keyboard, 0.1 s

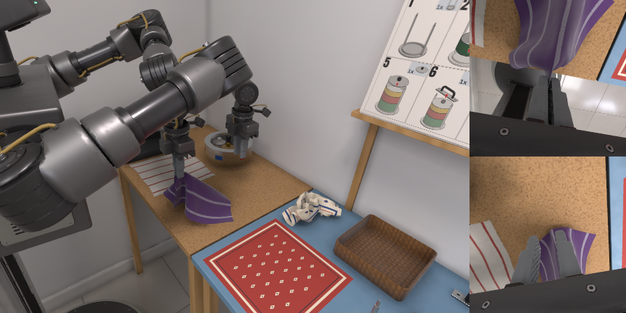R 40 448 817, 0 100 0, 61 0 -79, 21. L -138 448 680, 0 100 0, 61 0 -79, 3. Base. Camera 1418, 2 49 87, 100 -5 0

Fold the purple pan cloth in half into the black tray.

R> z9 L> z3
